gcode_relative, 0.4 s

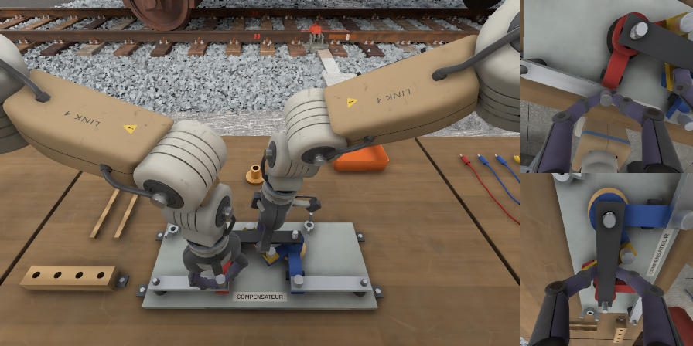R 383 -1 59, 0 21 -98, -100 1 0, 22, tips 0 -19 145, 0 19 146. L 293 76 52, 0 0 -100, 37 -93 0, 13, tips 0 15 145, 0 -15 146. Base. Head 0 45. Camera 103 0 534, 71 0 -71, 0 -100 0

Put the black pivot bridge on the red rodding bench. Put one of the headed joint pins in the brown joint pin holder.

T1 G91 G1 X0.0 Y-0.5 Z31.8 A0.0 B0.0 C0.0 S6.9
T1 M100 (thumb) 0.0 1.6 0.0
T1 M100 (index) 0.0 -1.2 0.2
T2 G91 G1 X0.7 Y0.2 Z34.1 A0.0 B0.0 C0.0 S0.0
